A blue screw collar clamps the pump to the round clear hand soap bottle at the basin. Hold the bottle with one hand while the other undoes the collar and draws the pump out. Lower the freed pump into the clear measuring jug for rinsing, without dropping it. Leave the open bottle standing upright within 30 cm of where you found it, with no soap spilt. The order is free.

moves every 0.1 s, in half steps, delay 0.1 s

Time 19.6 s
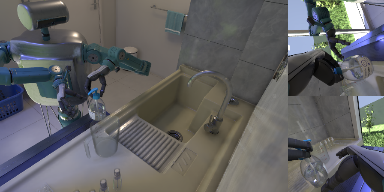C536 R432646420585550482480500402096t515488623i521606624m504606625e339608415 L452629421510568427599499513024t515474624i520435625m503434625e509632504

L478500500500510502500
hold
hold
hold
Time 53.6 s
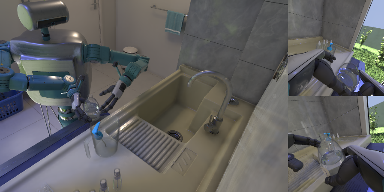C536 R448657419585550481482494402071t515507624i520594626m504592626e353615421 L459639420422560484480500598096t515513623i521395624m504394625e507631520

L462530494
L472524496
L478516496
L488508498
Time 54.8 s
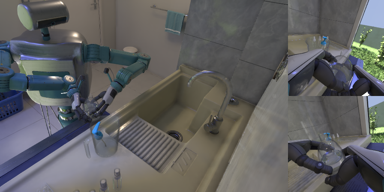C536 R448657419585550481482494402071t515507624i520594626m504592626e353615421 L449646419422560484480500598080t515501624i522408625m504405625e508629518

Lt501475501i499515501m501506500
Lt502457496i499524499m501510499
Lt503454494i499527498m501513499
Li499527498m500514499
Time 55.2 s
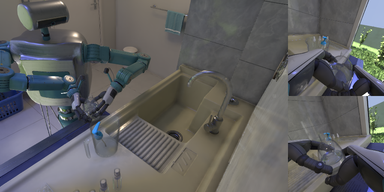C536 R448657419585550481482494402071t515507624i520594626m504592626e353615421 L449646419422560484480500598077t515500625i521409626m504407625e508629518

L500500500500500500500i499528498
hold
hold
Rt502524498i500487501m500488499
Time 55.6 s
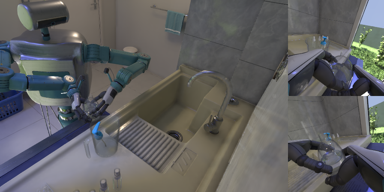C536 R448657419585550482482494402071t514507624i520594626m504592626e352615421 L449646419422560484480500598076t515499625i522409626m504407625e508629518

Rt499500500i500499500m500499500
Rt500499500i500501500m500501500
Rt500499500i500501500m500502500
Rt501499500i500501501m500502500
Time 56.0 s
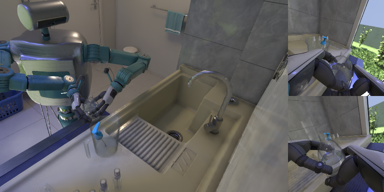C536 R448657419585550482482494402075t513504624i520596626m504593626e352615421 L449646419422560484480500598076t515499625i522409626m504407625e508629518

Rt501499500i500502501m500502500
Rt501490500i501505500m500508500
Rt502483499i502507498m500512500
Rt501483498i502506498
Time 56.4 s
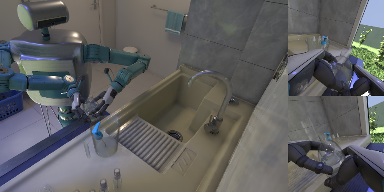C536 R448657419585550481482494402083t514501624i520602625m504597626e352615421 L449647419422560484480500598076t514499625i521409626m503407625e508629518

Rt501492498i502505498
Rt500499500m501501500
Ri501502499
hold
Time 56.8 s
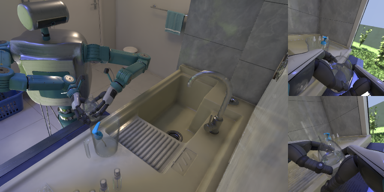C536 R448656419585550481482494402096t515486622i521606624m504607626e352615421 L449647419422560484480500598076t514499625i521409626m503407625e508629518

hold
Rt500501500
hold
hold
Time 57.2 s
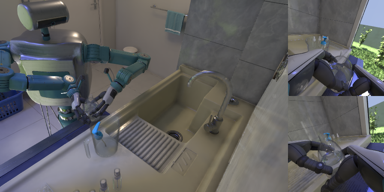C536 R448657419585550481482494402096t515487623i522606624m504606626e352615421 L449646419422560484480500598076t514499625i521409626m503407625e508629518

hold
hold
Ri500502499 Lt505457494
hold
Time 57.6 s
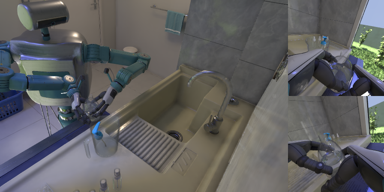C536 R448657419585550481482494402096t515488623i522606624m504606626e352615421 L449646419422560484480500598076t514499625i521409626m503407625e508629518

hold
hold
hold
hold
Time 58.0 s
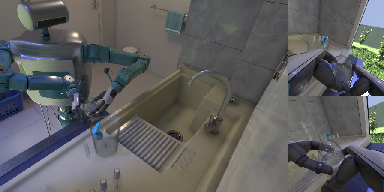C536 R448657419585550481482494402096t515488623i521606624m504606626e352615421 L449646419422560484480500598076t515499625i521409626m503407625e508629518

hold
hold
hold
hold
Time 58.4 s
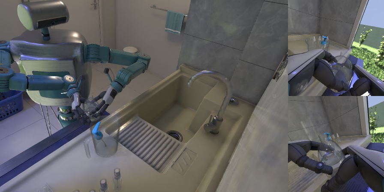C536 R448657419585550481482494402096t515488623i521606624m504606626e352615421 L449646419422560484480500598076t515499625i521409626m503407625e508629518

hold
Ri500503499
hold
hold
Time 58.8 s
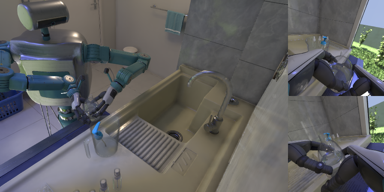C536 R448657419585550481482494402096t515488623i521606624m504606626e352615421 L449646419422560484480500598076t515499625i521409626m503407625e508629518

hold
Ri500499500
hold
Ri500498500 L500498500
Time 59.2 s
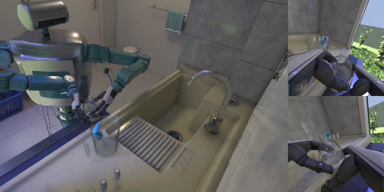C536 R448657419585550481482494402096t515488623i521608623m504606626e353615421 L449646419422560484480500598076t515499625i521409626m503407625e508629518

Ri500499500
Ri500499501
hold
hold
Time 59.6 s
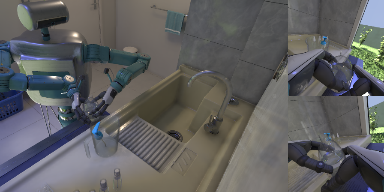C536 R448657419585550481482494402096t515488623i521606624m504606626e353615421 L449646419422560484480500598076t515499625i521409626m503407625e508629518

hold
hold
hold
hold
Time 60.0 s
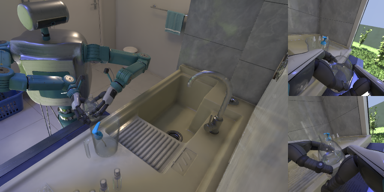C536 R448657419585550481482494402096t515488623i521606624m504606626e352615421 L449646419422560484480500598076t515499625i521409626m503407625e508629518

hold
hold
hold
hold
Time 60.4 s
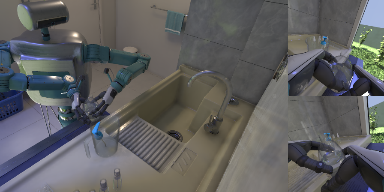C536 R448657419585550481482494402096t515488623i521606624m504606626e352615421 L449646419422560484480500598076t515499625i521409626m503407625e508629518

hold
R490498502i500499500 L508498502t503457494
R472496502 L524494506
R454494500e468482484 L546492508500496500500
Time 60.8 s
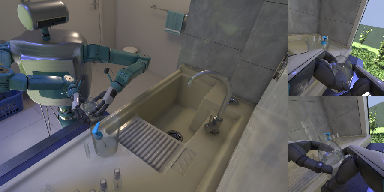C536 R448656419585550482482494402096t515488623i521605624m504606626e352615421 L450646419422560484480500598076t515499625i521409626m503407625e508629518

R444494499e462474484 L566492509500490500500e486520530
R444494501e462474484 L574494505500482500500
R448492501e466476488 L576492499500472500500
R462496500e472482490 L570496495500464500500
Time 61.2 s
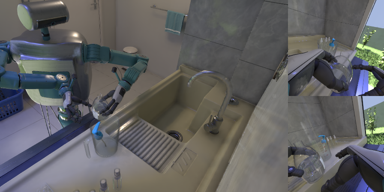C536 R437655419585550481482494402096t515488623i521601626m504606626e345610417 L462645420423560478473500596076t515499625i521409626m503407625e505633524

Re488490496 L560496491500462500500
R496500502 L554498491500462500500
L554498489500460500500
L552498489500460500500
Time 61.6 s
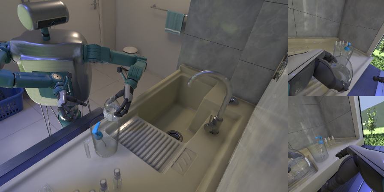C536 R432655419585550481482494402096t515488623i521601626m504606626e341608416 L476645418431560459449500586076t515499625i521409626m503407625e503636529

L552496489500462500500
L552496489500462500500
L552498489500462498500
L550498489500462498500
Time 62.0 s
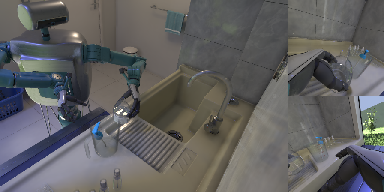C536 R432655419585550481482494402096t515488623i521601626m504606626e342608416 L488644415445560442427500568076t515499625i521409626m503407625e502637530

R500500500 L550498487500460500500
L552498487500460500500e510494480
L552498487500462500500
L554498487500462500500
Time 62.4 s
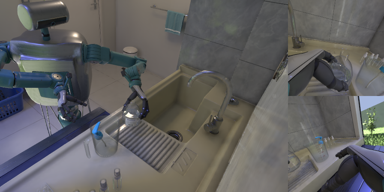C536 R432655419585550481482494402096t515488623i521601626m504606626e342608416 L499644411464560429411500545076t515499625i521409626m503407625e503637527

L560498483500460500500
L566500481500460500500
L576500477500462500500
L582502475500462500500
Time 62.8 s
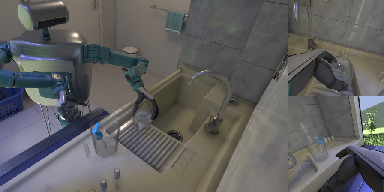C536 R432655419585550481482494402096t515488623i521601626m504606626e342608416 L513644407485560421402500518076t515499625i521409626m503407625e506634520

L588502473500462498500e521446448
L590502473500462498500e521430448
L590502471500460500500t502458494m501514499
L588506471500460500500
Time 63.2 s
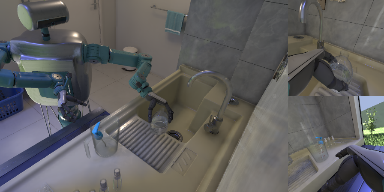C536 R432655419585550481482494402096t515488623i521601626m504606626e342608416 L532645402508560420400500491076t515499625i521409626m503407625e510623510

L590502471500460500500
L592502471500462500500
L592502469500462500500
L588506469502462500500
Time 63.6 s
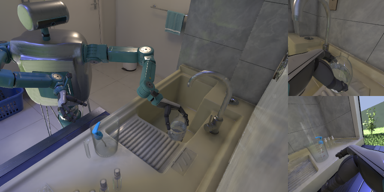C536 R432655419585550481482494402096t515488623i521601626m504606626e342608416 L553646396529560425407500463076t514499625i521409626m504407625e511607493

L586512471502462500500
L574520473500468500500
L556528477500476500500
L536532484500486500500
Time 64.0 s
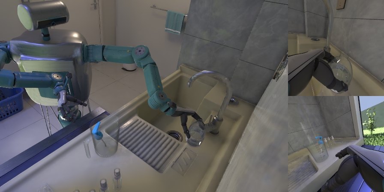C536 R432655419585550481482494402096t515488623i521601626m504606626e342608416 L571649390547560436419500441076t514499625i521409626m504407625e504600470

L518534492500494500500t505457494
L506526498
L500512500
L500502500
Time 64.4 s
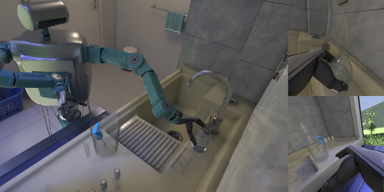C536 R432655419585550481482494402096t515488623i521601626m504606626e342608416 L577655387551560439423500436076t514499625i521409626m504407625e500606461

hold
hold
hold
hold
